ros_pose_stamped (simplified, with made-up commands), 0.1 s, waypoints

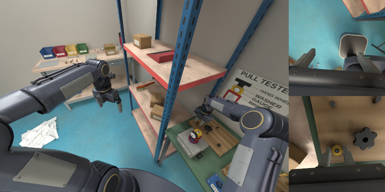R 590 -216 22, 0 0 -100, -71 -70 0, 29. L 331 315 267, 0 0 -100, 0 -100 0, 110. Base. Camera 52 28 667, 71 24 -66, 33 -95 0
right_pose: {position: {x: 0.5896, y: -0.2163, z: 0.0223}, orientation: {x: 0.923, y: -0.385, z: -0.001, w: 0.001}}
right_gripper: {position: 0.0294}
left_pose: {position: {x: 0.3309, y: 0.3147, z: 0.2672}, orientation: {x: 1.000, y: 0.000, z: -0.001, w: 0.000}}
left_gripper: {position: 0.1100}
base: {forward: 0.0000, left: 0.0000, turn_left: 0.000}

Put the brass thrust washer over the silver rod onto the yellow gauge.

right_pose: {position: {x: 0.5896, y: -0.2163, z: 0.0924}, orientation: {x: 0.921, y: -0.389, z: 0.001, w: 0.002}}
right_gripper: {position: 0.0195}
